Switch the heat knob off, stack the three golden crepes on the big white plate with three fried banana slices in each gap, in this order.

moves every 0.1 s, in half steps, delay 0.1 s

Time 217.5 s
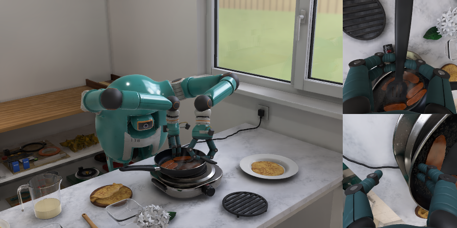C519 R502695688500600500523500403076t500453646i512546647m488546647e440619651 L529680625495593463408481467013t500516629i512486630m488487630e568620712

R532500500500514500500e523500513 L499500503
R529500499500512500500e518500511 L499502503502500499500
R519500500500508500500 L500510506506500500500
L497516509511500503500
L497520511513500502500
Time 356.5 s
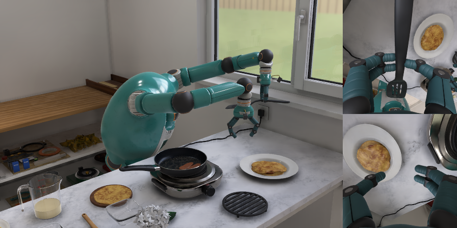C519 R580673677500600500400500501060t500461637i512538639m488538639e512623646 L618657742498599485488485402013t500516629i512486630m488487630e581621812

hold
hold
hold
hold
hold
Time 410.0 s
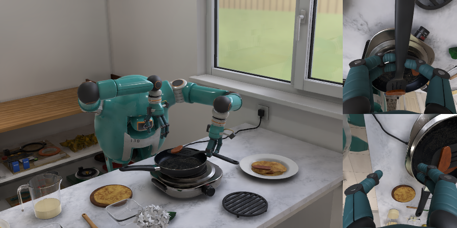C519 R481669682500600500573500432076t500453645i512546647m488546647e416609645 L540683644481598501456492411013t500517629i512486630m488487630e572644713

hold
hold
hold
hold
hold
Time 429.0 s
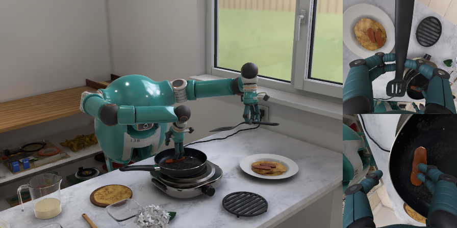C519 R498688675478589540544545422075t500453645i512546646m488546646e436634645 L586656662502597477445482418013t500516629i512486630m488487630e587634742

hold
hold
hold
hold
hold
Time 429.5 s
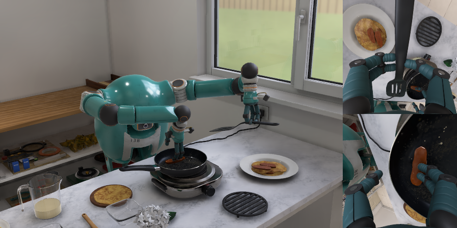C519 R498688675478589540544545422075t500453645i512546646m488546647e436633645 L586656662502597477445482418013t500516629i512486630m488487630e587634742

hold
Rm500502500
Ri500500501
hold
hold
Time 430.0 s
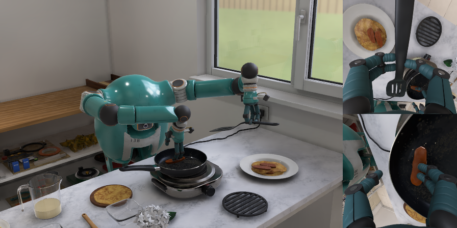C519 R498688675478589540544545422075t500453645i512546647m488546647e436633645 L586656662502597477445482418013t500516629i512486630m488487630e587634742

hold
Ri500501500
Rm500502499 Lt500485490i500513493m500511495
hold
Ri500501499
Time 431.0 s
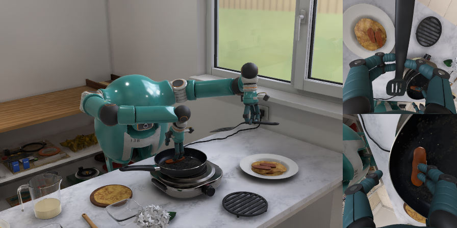C519 R498688675478589540544545422076t500453645i512546646m488547646e436634645 L586656662502597477445482418013t500516629i512486630m488487630e587634742

Rm500500501
hold
hold
hold
hold
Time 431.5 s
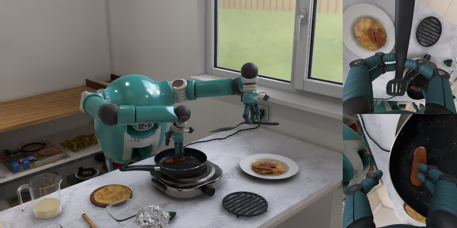C519 R498688675478589540544545422075t500453645i512546646m488546647e436633645 L586656662502597477445482418013t500516629i512486630m488487630e587634742

Rm500501500
hold
hold
hold
hold
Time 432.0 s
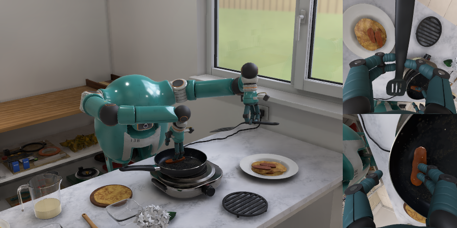C519 R498688675478589540544545422075t500453645i512546646m488546647e436633645 L586656662502597477445482418013t500516629i512486630m488487630e587634742

Ri500501501
hold
hold
hold
Ri500501500
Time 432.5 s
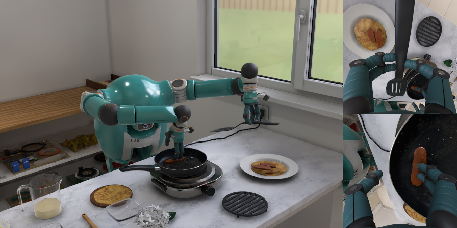C519 R498688675478589540544545422075t500453645i512546647m488546647e436633645 L586656662502597477445482418013t500516629i512486630m488487630e587634742

hold
Rm500502499
hold
Ri500501499
Rm500501500
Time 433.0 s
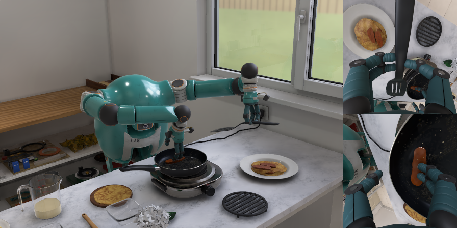C519 R498688675478589540544545422076t500453645i512546647m488547646e436633645 L586656662502597477445482418013t500516629i512486630m488487630e587634742

hold
hold
hold
hold
Rm500500501
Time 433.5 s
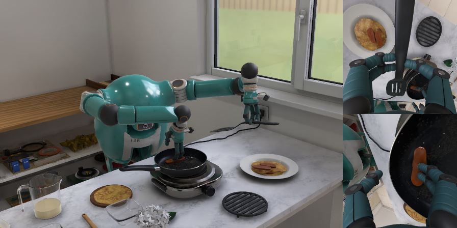C519 R498688675478589540544545422076t500453645i512546646m488547646e436634645 L586656662502597477445482418013t500516629i512486630m488487630e587634742

hold
Ri500501501
hold
hold
hold
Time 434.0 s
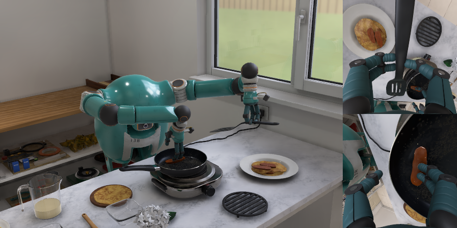C519 R498688675478589540544545422076t500453645i512546647m488546647e436633645 L586656662502597477445482418013t500516629i512486630m488487630e587634742

hold
Ri500501500
hold
R500498500
R499494503497502499500
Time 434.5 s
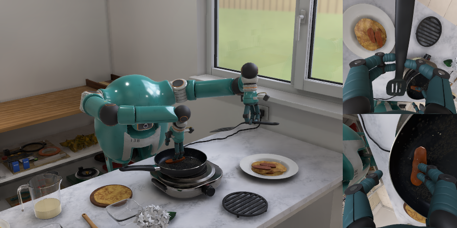C519 R498688675478589540544545422076t500453645i512546647m488546647e436633645 L586656662502597477445482418013t500516629i512486630m488487630e587634742

R495492510492502496500 L488498489500502500500
R490494520484502490500i500500499 L465496471497506499500
R486500530477504487500i500499500 L445494455497510497500
R483506533472504486500e480464498 L431492444494514496500
R482510535472504486500e485462501 L426492440494514496500e476484453
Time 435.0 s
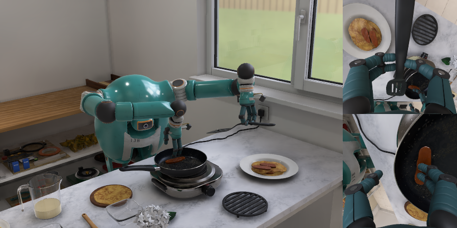C519 R496687678485594529544533417076t500453645i512546647m488546647e432629644 L579655657502597476442482421013t500516629i512486630m488487630e585634736

R483512533472502486500 L426496440494514496500e474480452
R485514526474500485500 L425500443492512496500
R490518520477500487500 L421512446492512496500
R494520513482500491500 L422520448492512496500
R501516502490500495500 L421520450492510496500
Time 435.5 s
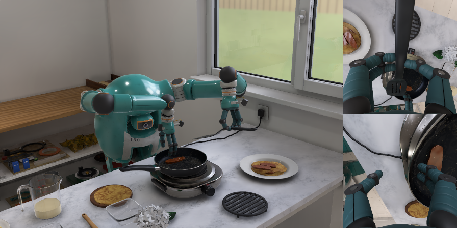C519 R493692686499600503545503411076t500453645i512546647m488546647e431620645 L557656639503595469431480431013t500516629i512486630m488487630e576633720

R503514495 L421522452492510496500
R502512493 L424530453492510496500
R503506495 L440544463495508497500
R501502497 L463560478
L485566492498502501500
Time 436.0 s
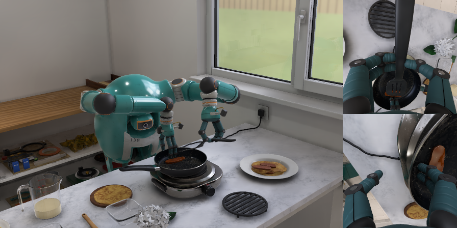C519 R493695685500600500545500411076t500453645i512546647m488546647e431622645 L539663628503593464425479438013t500516629i512486630m488487630e569636711

L496562499
L499552503
L499540503
L495532510503500501500
L490528520510500505500
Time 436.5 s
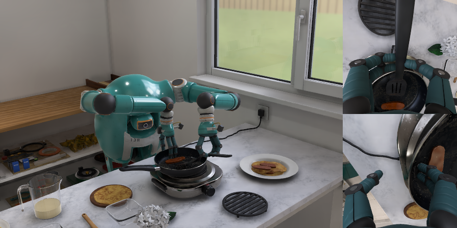C519 R493695685500600500545500411076t500453645i512546647m488546647e431622645 L536679628503593463424478438013t500516629i512486630m488487630e571645712

L486524528513500506500
L485520526513500506500
L487518525512500505500
L488516523510500505500
L488514523508500504500
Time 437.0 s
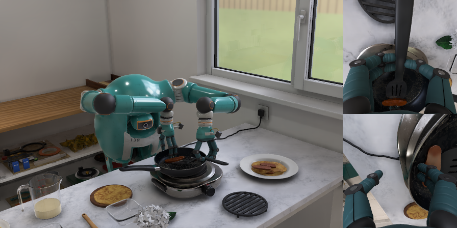C519 R493695685500600500545500411076t500453645i512546647m488546647e431622645 L533685634498596474425481436013t500516629i512486630m488487630e571647712

R501498497 L490508520505500503500
R506496492 L495504512509500503500
R509494482 L501504497518500509500
R512490477 L505504488523500513500
R512482477 L503506491523500512500
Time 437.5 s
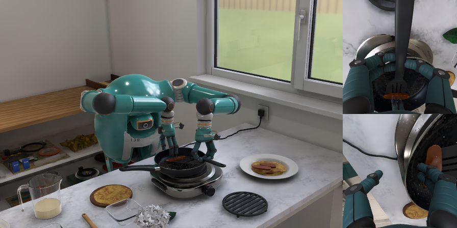C519 R494694683500600500545500411076t500453645i512546647m488546647e431622645 L531687638494598482426483434013t500516629i512486630m488487630e570648711

R508470487 L502502493520500510500
R503460495 L503498495520500510500
R496454506 L504494494520500510500
R492452515 L504490492515500508500
R488448523 L505488490510500505500
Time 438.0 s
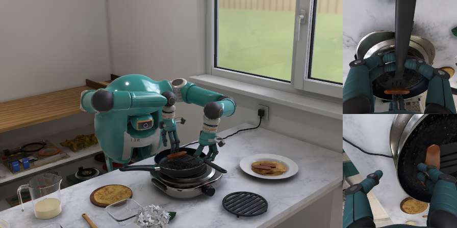C519 R495684681500600500545500411076t500453645i512546647m488546647e429616646 L532687636482598504428490431013t500516629i512486630m488487631e562646703

R485446530 L505486490i500512494m500512493
R481446533e494460515 L506484492503500501500
R482450535 L504484492
R487462525 L502488493
R495480510
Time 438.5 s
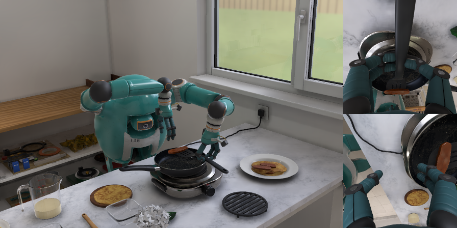C519 R491670689501600500545500411076t500453645i512546647m488546647e427607649 L533683634480598507428491431013t500516629i512486630m488487630e559643700

L502500499502500499500
hold
hold
hold
hold
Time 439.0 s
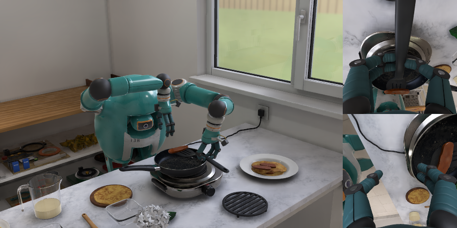C519 R491669689500600500545500411076t500453645i512546647m488546647e427607649 L534683633481598508428492431013t500516629i512486630m488487630e558643700

hold
hold
hold
hold
hold
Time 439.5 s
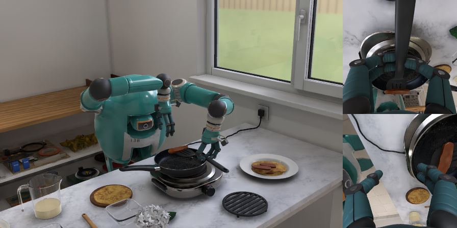C519 R491669689500600500545500411076t500453645i512546647m488546647e428607649 L534683633481598508428492431013t500516629i512486630m488487630e558643700

hold
hold
hold
hold
hold
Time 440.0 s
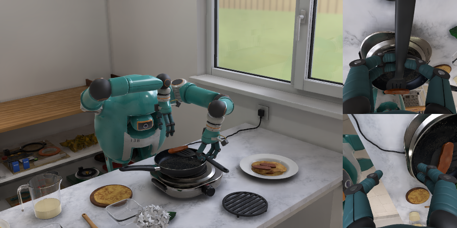C519 R491669689500600500545500411076t500453645i512546647m488546647e428607649 L534683633481598508428492431013t500516629i512486630m488487630e558643700

hold
hold
hold
hold
hold
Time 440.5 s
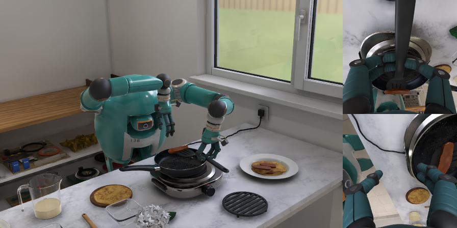C519 R491669689500600500545500411076t500453645i512546647m488546647e428607649 L534683633481598508428492431013t500516629i512486630m488487630e558643700

hold
hold
hold
hold
hold
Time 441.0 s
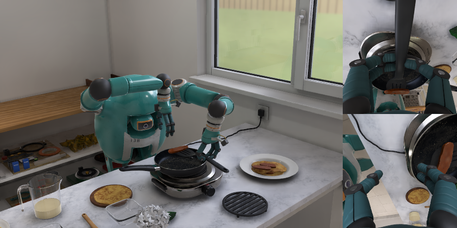C519 R491669689500600500545500411076t500453645i512546647m488546647e428607649 L534683633481598508428492431013t500516629i512486630m488487630e558643700

hold
hold
hold
hold
hold
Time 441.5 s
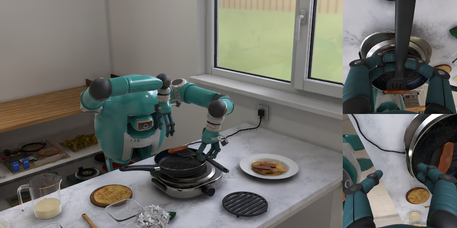C519 R491669689500600500545500411076t500453645i512546647m488546647e428607649 L534683633481598508428492431013t500516629i512486630m488487630e558643700

hold
hold
hold
hold
hold
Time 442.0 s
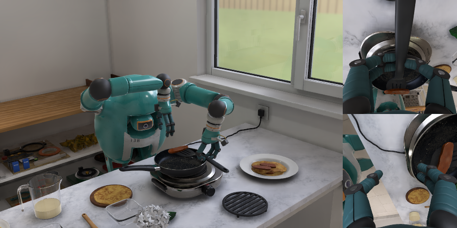C519 R491669689500600500545500411076t500453645i512546647m488546647e428607649 L534683633481598508428492431013t500516629i512486630m488487630e558643700

hold
hold
hold
Li500511495m500513492
L503500503501498502500
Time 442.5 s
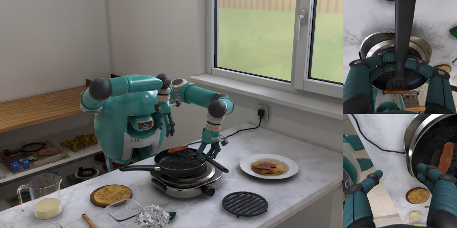C519 R491669689500600500545500411076t500453645i512546647m488546647e428607649 L534683633481598508428492431013t500516629i512486630m488487630e558643700

L516500516501492502500e525492519
L533500531500482500500e547490540
R501500502 L549498547500474500500e560496556
L556500557501468502500
L562502562501466502500
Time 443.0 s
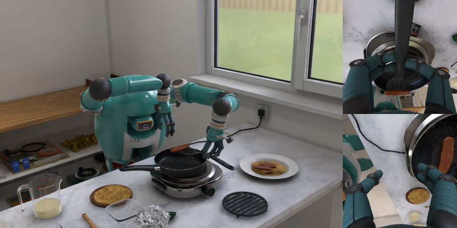C519 R491669689500600500545500411076t500453645i512546647m488546647e428607649 L541683641479598505439491421013t500516629i512486630m488487630e571642711

L565500563501464502500
L567500562501464502500
L565500563501464502500
L565500565502464499500
L565500565502464499500
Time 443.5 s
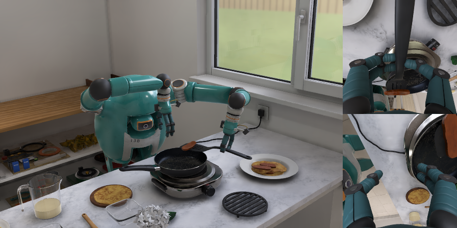C519 R491669689500600500545500411076t500453645i512546647m488546647e428607649 L559683658478598497469490405013t500516629i512486630m488487630e584642734

L565500563501464502500
R495500497t500504497i500496496m500496497 L565502563501464502500
R474504485t500509492i500489487m500489488 L565502565503464501500
R451506472498502501500t500512486i500487484m500488485 L563500564503464501500
R434508465t500512487i500489488m500489487e431504480 L562500562501464502500
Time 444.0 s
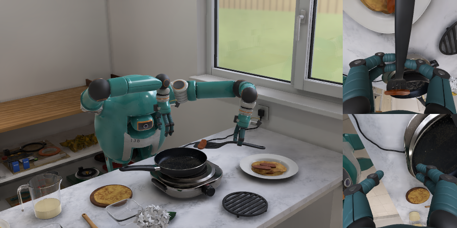C519 R487669687500600500545500411060t500460640i512537639m488538640e422608647 L577684675480597491503491400013t500516629i512486630m488487630e590637757

R427508463497502499500t500507496i500502501m500501501e419504482 L565500563500464500500
R426510461497502499500t500500503i500501503m500501503e413506486 L565500565500464500500
R428510460t500496502i500498498m500497498e413508490 L563500564500464500500
R428510460498502501500t500498496i500496496m500496495 L562504562500464500500
R428512460498504501500t500502495 L560506561500464500500
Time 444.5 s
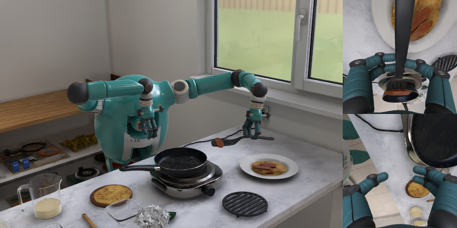C519 R468672677502600498544498410048t500466634i512531633m488531633e398610643 L594684692484597484537491407013t500516629i512486630m488487630e588627776

R429516458497504499500t500503497i500499499m500499499 L557508559503464501500
R431520457497502499500t500499501i500498499m500498499 L555512560503464501500
R437526455497502499500t500500502i500497499m500496499e417518516 L552516557500464500500
R442530456496502501500t500499501i500499500m500499500e426516518 L550518555499464498500
R448534458496504499500t500502499i500499500m500498500e435520519 L545522555500464500500
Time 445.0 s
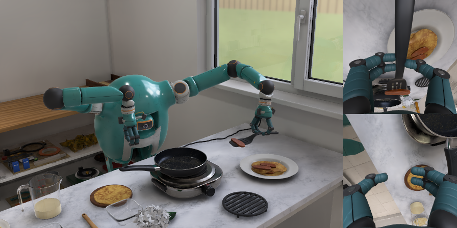C519 R451677666503600496541495409044t500467631i512528630m488528630e378615645 L608687707489598481563492423013t500516629i512486630m488487630e584620786

R455538460t500502498i500501500m500501500e443522519 L543526553500464500500
R462542460497502499500t500501499i500499500m500500499e453520517 L539530550502464499500
R464544459496502499500t500504498i500498499m500498499 L536532547502464499500
R468548460496502499500t500501499i500501500m500501500 L534536548500464500500
R470550459496504499500 L533538548499466498500
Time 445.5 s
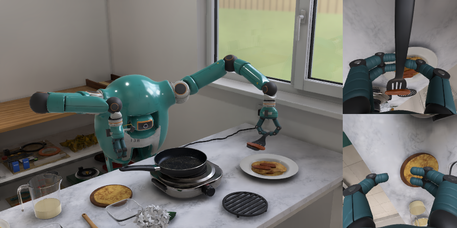C519 R438689654503600493539492408039t500470629i512527630m488527630e361622651 L620695722497598479587492451013t500516629i512486630m488487630e580613791

R470548459t500499501 L531534543501468497500
R470548459497502499500 L524530536505472496500
R471548463495502497500 L516522524514480491500
R475542468 L508514510521488487500
R486524482 L499504498526496483500
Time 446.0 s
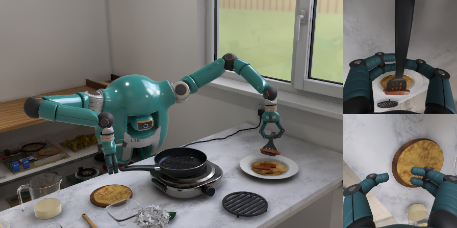C519 R431701644504599490537489408042t500470630i512529630m488529630e355626654 L627703731506598484596490473013t500516629i512486630m488487630e579612791

R496506493 L496494493528500483500
L495484491527500485500
L495476491523500486500
L495474491521500487500
L496474495521500487500
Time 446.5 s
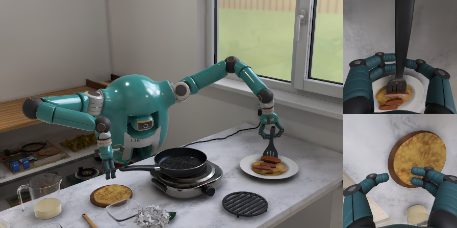C519 R429704641504599489536488408042t500470630i512529630m488529630e354627654 L626700730521597509594482471013t500516629i512486630m488487630e583617787

L504478505516500491500
L508480512511500494500
L510480518509500495500
L511478520509500495500
L511474520507500496500
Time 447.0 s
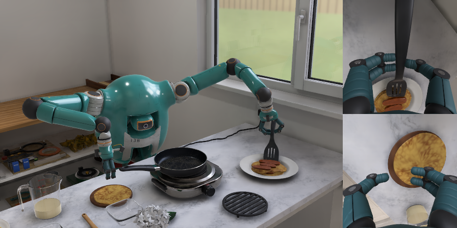C519 R429703642504599489536488408042t500470630i512529630m488529630e354627654 L628694733528594520593479469013t500516629i512486630m488487630e583618786

L510468518
L509458516498500501500e488482514
L509450514495500504500
L506448513493500504500
L505454509493500504500
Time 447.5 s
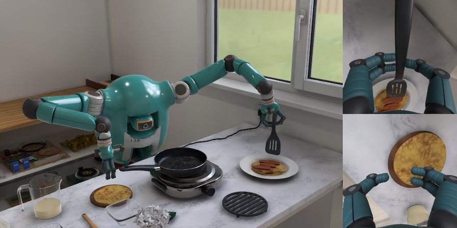C519 R429703642504599489536488408042t500470630i512529630m488529630e354627654 L631683738528594521593479469013t500516629i512486630m488487630e579612790

L503474503
L503492501
L500500500
hold
hold
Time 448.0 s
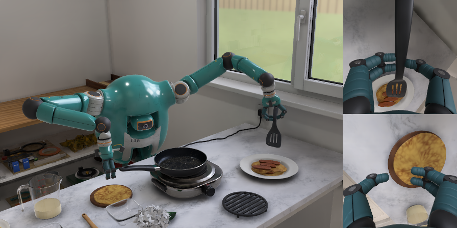C519 R429703641504599489536488408042t500470630i512529630m488529630e354627654 L631678738527594519593480469013t500516629i512486630m488487630e578611791

hold
hold
hold
hold
hold
